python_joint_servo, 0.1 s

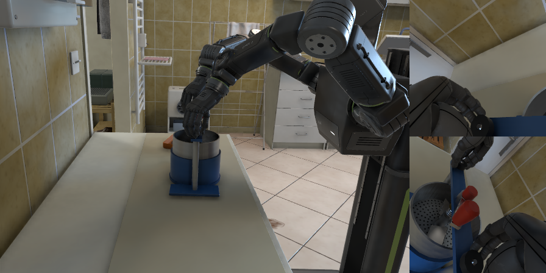R joints 120 36 -113 100 108 -45 4, 537 -61 996, 1 -2 -100, 59 81 -1, 28, tips 12 19 104, 18 59 105, 3 59 105, -10 58 103, -23 62 92. L joints 136 24 -131 107 89 -73 109, 537 139 995, 0 -1 -100, -81 -59 1, 26, tips 13 -20 104, 18 -59 105, 3 -59 105, -10 -58 102, -23 -61 92. Torso joints 625. Base. Camera 538 997 1275, -3 -95 -32, -100 1 4
right.servo_j([2.092, 0.632, -1.981, 1.744, 1.893, -0.793, 0.078])
right.gripper.move(0.028)
right.move_thumb(0.012, 0.019, 0.104)
right.move_index(0.018, 0.059, 0.105)
right.move_middle(0.003, 0.059, 0.105)
right.move_ring(-0.010, 0.058, 0.103)
right.move_little(-0.023, 0.062, 0.092)
left.servo_j([2.365, 0.422, -2.284, 1.861, 1.553, -1.272, 1.904])
left.gripper.move(0.026)
left.move_thumb(0.013, -0.020, 0.104)
left.move_index(0.018, -0.059, 0.105)
left.move_middle(0.003, -0.059, 0.105)
left.move_ring(-0.010, -0.058, 0.102)
left.move_little(-0.023, -0.061, 0.092)
torso.move(0.625)
base.move(0.000, 0.000, 0.000)

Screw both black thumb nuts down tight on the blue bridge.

right.servo_j([2.017, 0.649, -1.902, 1.683, 2.014, -0.844, -0.198])
right.gripper.move(0.020)
right.move_thumb(0.012, 0.023, 0.104)
right.move_index(0.018, 0.055, 0.105)
right.move_middle(0.003, 0.054, 0.105)
right.move_ring(-0.010, 0.056, 0.102)
right.move_little(-0.023, 0.058, 0.092)
left.servo_j([2.401, 0.329, -2.348, 1.810, 1.658, -1.294, 2.021])
left.gripper.move(0.020)
left.move_thumb(0.013, -0.023, 0.104)
left.move_index(0.018, -0.055, 0.105)
left.move_middle(0.003, -0.054, 0.105)
left.move_ring(-0.010, -0.055, 0.102)
left.move_little(-0.023, -0.057, 0.092)
